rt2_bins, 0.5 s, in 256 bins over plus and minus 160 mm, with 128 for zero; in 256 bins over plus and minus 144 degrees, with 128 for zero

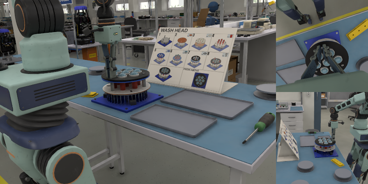R 320 67 134, 0 0 -100, 3 100 0, 9. Base. Camera -334 -738 371, 67 68 -30, 70 -71 -6

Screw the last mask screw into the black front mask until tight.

0 128 128 128 128 128 128 211 128 128 128
